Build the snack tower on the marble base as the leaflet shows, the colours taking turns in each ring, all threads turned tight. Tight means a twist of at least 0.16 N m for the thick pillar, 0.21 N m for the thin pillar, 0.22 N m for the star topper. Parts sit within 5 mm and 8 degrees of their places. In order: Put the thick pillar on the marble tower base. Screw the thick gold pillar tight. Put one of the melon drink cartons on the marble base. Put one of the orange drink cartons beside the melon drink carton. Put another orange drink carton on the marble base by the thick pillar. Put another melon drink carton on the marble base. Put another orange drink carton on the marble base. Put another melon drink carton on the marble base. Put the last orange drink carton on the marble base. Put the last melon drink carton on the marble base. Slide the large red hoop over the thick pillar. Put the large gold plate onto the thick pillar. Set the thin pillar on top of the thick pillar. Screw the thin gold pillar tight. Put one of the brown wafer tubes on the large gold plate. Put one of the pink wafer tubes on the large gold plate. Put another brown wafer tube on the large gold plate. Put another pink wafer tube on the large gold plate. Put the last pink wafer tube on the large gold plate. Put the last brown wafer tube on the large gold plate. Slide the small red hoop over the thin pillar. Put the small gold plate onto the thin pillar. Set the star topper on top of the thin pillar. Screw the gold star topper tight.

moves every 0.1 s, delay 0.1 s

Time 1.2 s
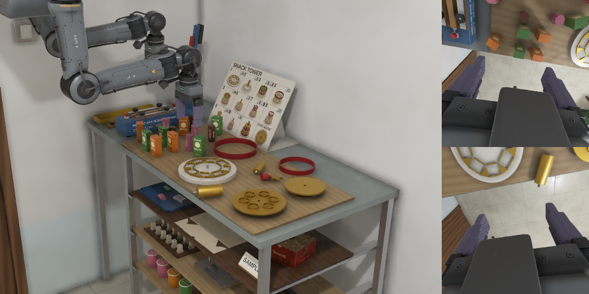C523 R473675719500600500557500418094e397630672 L437665816500600500557500418094e353623785

hold
B501497500
B505490500
B511481500
B516471500
B520462499
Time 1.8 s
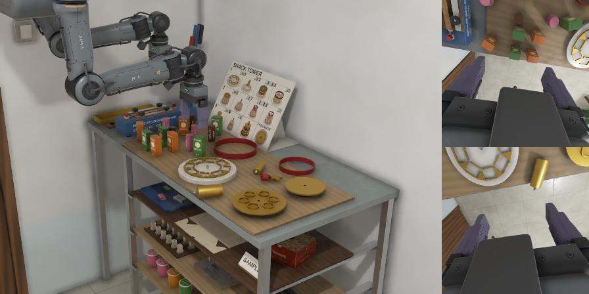C523 R479675716500600500557500418094e401630669 L443665813500600500557500418094e357623782

B524455499
B527450499
B529446500
B530443500
B530443499
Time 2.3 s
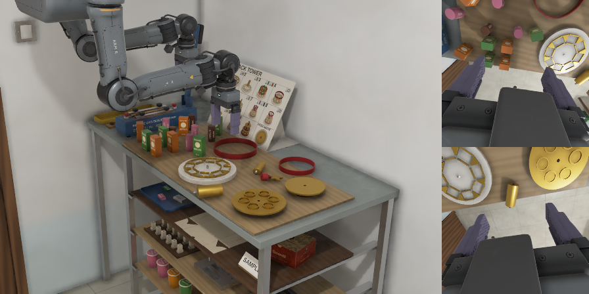C523 R506675702500600500557500418094e426630656 L470665799500600500557500418094e383623769

B530444499
B529446499
B527450500
B523457500
B519464500
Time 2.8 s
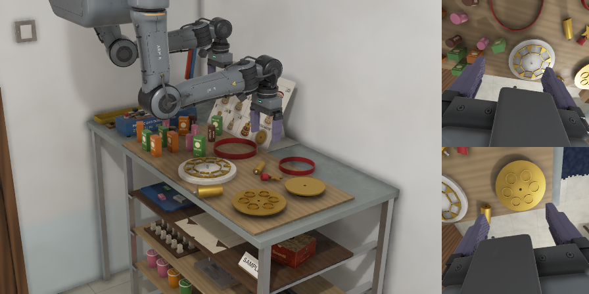C523 R537675686500600500557500418094e457630640 L501665783500600500557500418094e414623754

B515472499
B510481499
B505491500
hold
hold
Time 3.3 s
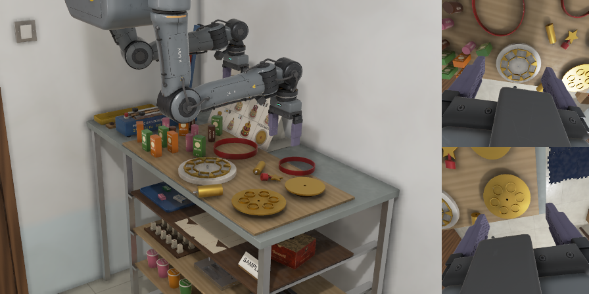C523 R548675680500600500557500418094e471630633 L512665778500600500557500418094e428623746

hold
hold
hold
R499500500500499500462
R495503502500493500500
R490507505500485500500
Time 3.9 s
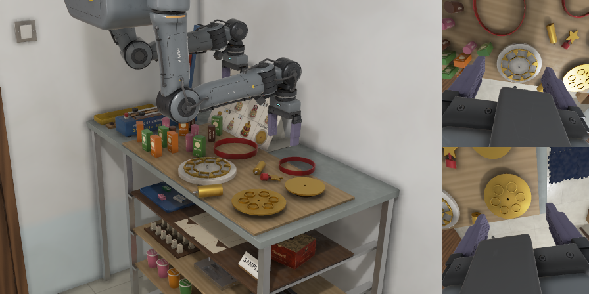C523 R548675680500600500557500418094e471630633 L512665778500600500557500418094e428623747

R481513508500472500500
R473517511500460500500
R468519513500454500500
R467520513500452500500
R467521513500451500500
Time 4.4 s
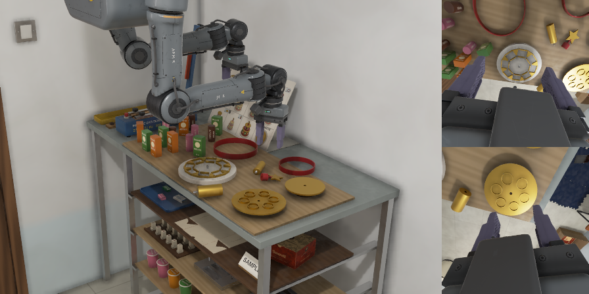C523 R536682685500600500594500465056e463630631 L512665778500600500557500418094e428623747

R467521513500451500500
R467521514500451501500
R467521514500451501500
R468521514501451500500
R468520513501452500500
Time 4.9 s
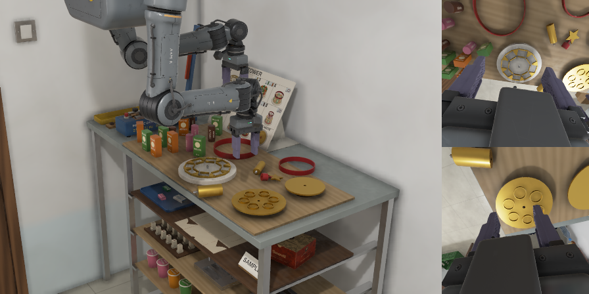C523 R518694693500600499583500556056e461630625 L512665778500600500557500418094e428623747

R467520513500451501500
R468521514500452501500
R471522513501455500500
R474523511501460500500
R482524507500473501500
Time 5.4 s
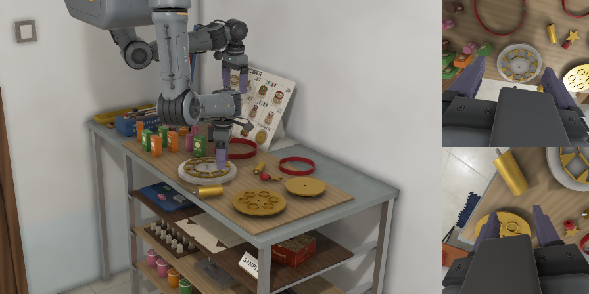C523 R500706700500600500505500600056e474629620 L512665778500600500557500418094e428623747

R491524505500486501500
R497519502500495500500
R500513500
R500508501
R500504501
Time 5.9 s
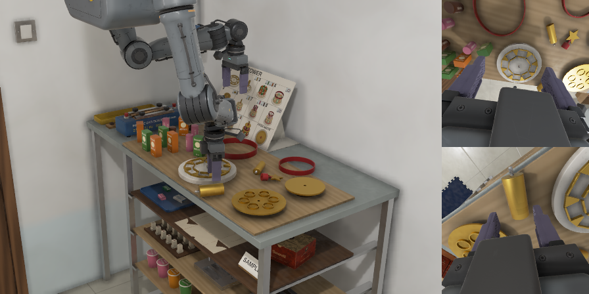C523 R494717702500600499477501597056e485628623 L512665778500600500557500418094e428623747

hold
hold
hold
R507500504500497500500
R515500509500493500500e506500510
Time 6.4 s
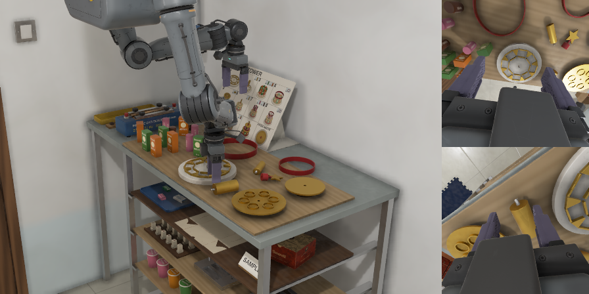C523 R494719702500600500477500597056e485628623 L512665778500600500557500418094e428623747

R522499513501490500500e510499515
R522500513501489500500e513497516
R518500510500492500500
R511500507500495500500
R506500504500497500500
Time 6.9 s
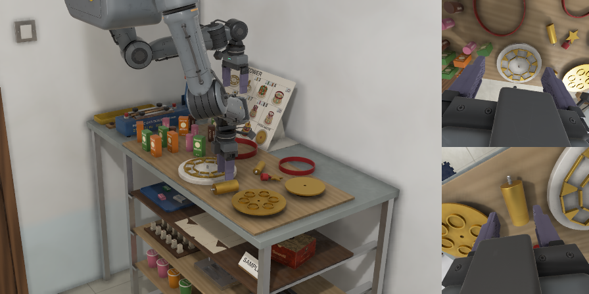C523 R504718708500600500462500592056e490627631 L512665778500600500557500418094e428623747

R503500501500498500500
hold
hold
R501500500
hold
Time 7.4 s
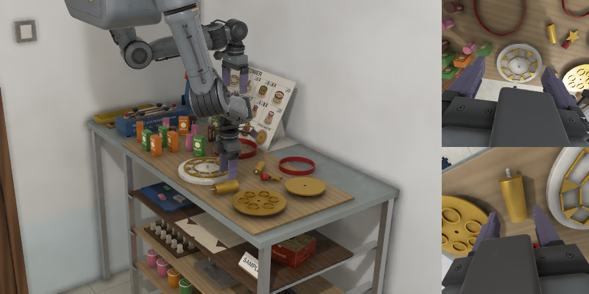C523 R506719709500600500459499591056e492626632 L512665778500600500557500418094e428623747

R500501500
R499509500500499500500
R500519500499499500500
R500526501499499500500
R500528500
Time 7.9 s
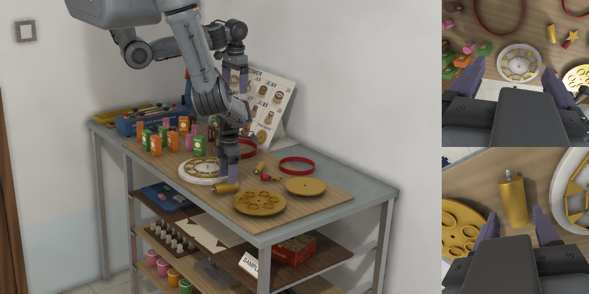C523 R506724709500600499458500591056e493626634 L512665778500600500557500418094e428623747

R500523500
R500515500
R500509500
R500504500
R500501500
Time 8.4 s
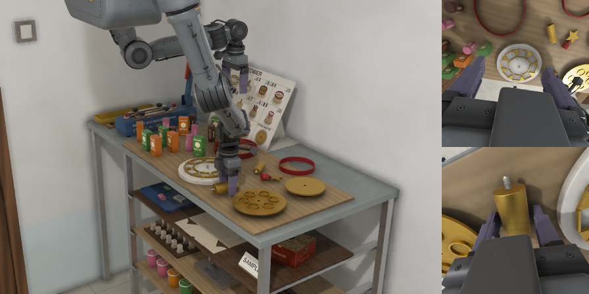C523 R506734709500600499457500590056e494625640 L512665778500600500557500418094e428623747

hold
R500500500500500500460
R500500500500500500460
R500500500500500500460
hold
R500500500
R500500500500500500460
hold
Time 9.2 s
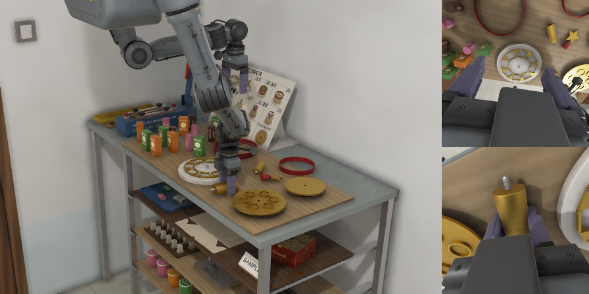C523 R506734709500600499457500590039e494625640 L512665778500600500557500418094e428623747

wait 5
R500490500500501500500
R499479501500503501500
R497470501500513502500
R495464501499525502500e476508484
R494470500499532503500e468509489
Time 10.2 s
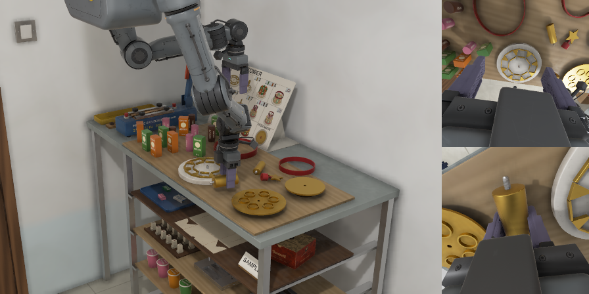C523 R506726709499600500466500594039e492626636 L512665778500600500557500418094e428623747

R494479501499534503500e468507495
R494486502500535503500
R494489503501535503500
R494492502501535503500
R494494503501535503500
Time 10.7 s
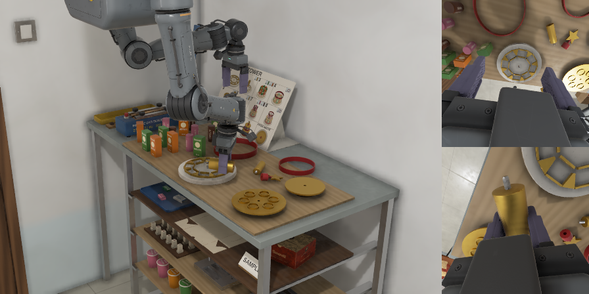C523 R502714710493600503530500595039e476630632 L512665778500600500557500418094e428623747

R494495503502535503500
R495495503502535502500 L499500499500500500460
R495495503504535503500 L497502492500497500500
R494495504506534503500 L494504482500494500500
R494495504508533503500 L489507466500489500500
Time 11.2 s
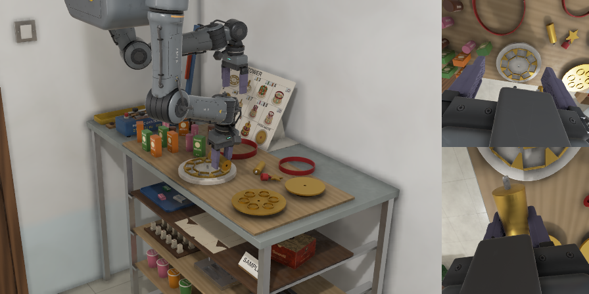C523 R499711712492599512583500555039e462630630 L512665777500600500558500419093e427623746

R495495505511532503500e463494496 L485510454500485500500
R494494506515531503500e457491497 L482511447500483500500
R494493507519529501500e456489496 L481511446500482500500
R497492507524525498500 L482512444499482500500
R497492507528520496500e467487489 L482512444499482500500
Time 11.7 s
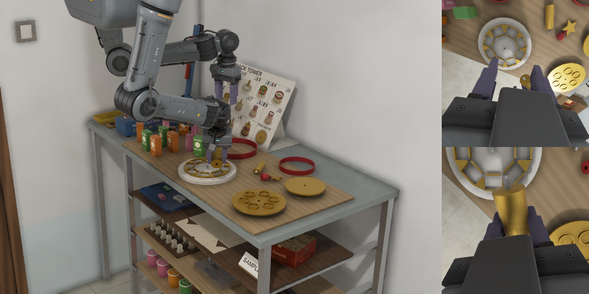C523 R496708715501592539600500497039e441626628 L503670752500600501579500438054e415628741

R497491507531513494500e485491480 L482511446500482500500
R497489508533506492500e497496480 L484510450500483500500
R496488508535502491500 L487508458499486500500
R495488507535500491500 L490507468499490500500
R495488505534499491500 L493505479500493500500
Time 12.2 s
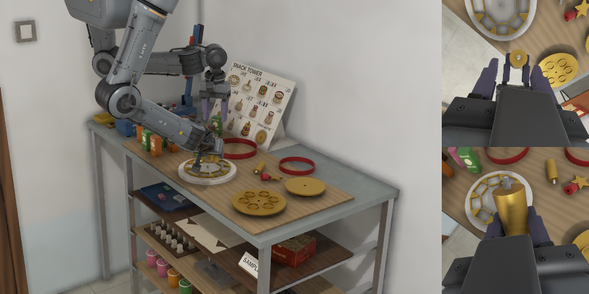C523 R495703719523554581596499473039e433622620 L494676723500600500594500466054e407629739

R496488504531499492500 L496503487500496500500
R497490502524500494500 L498501493500498500500
R499493500516500496500
R500496500509500497500 L500500499
R500498501505500498500
